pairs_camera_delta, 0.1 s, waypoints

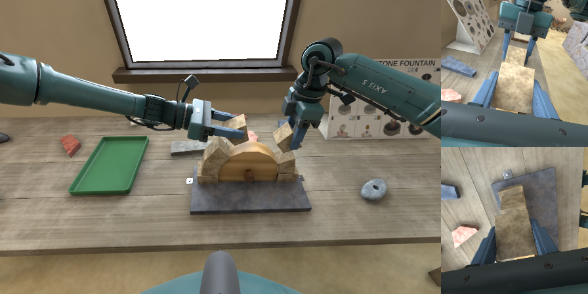R 191 -25 529, -5 74 67, 2 67 -74, 50. L 43 -51 501, 96 17 20, 4 68 -73, 50. Base. Head 0 42. Camera 511, 0 -74 -67

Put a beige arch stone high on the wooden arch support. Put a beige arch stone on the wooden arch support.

R: position x=-2 y=+6 z=+4 rotation rx=+0.0 ry=+0.0 rz=-0.3 grip=-10 | L: position x=-1 y=+5 z=+3 rotation rx=+0.1 ry=-0.2 rz=-0.4 grip=-10 | base forward=+0 left=+0 turn_left=+0.0 | head pan=-0.2 tilt=+0.0
